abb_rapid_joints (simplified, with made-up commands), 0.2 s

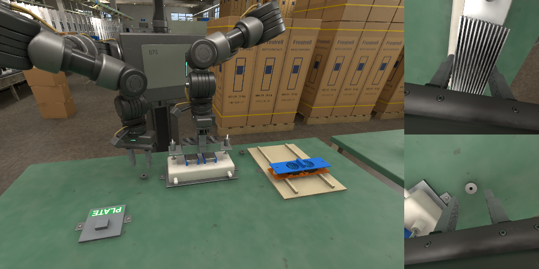R joints 106 28 -120 137 -64 -6 -131, 370 -209 70, 0 0 -100, -58 -82 0, 44. L joints 110 -3 -109 104 -66 14 89, 436 -14 127, 0 0 -100, -95 31 0, 54. Torso joints 692. Base. Camera 919 -281 472, -76 43 -48, 48 88 2
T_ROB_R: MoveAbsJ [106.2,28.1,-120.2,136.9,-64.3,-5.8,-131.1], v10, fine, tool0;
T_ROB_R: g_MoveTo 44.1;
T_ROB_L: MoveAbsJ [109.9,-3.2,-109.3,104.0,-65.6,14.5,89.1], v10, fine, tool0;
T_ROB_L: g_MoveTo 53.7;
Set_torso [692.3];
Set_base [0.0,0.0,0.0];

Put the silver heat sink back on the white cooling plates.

T_ROB_R: MoveAbsJ [106.2,28.1,-120.2,137.0,-64.3,-5.8,-130.9], v10, fine, tool0;
T_ROB_L: MoveAbsJ [107.6,-3.6,-110.5,103.7,-65.0,12.1,88.9], v100, fine, tool0;
T_ROB_L: g_MoveTo 43.7;
